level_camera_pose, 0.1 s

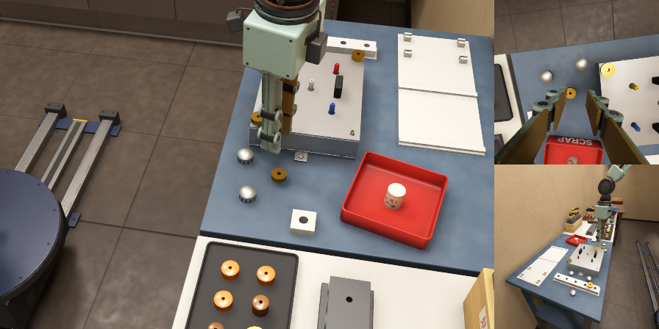R 58 681 693, 0 100 0, 42 0 91, 38. Camera 782, 1 74 67, 100 -1 0
R515670423500600500542500591038

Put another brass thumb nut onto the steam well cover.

R516673421500600500509500600038
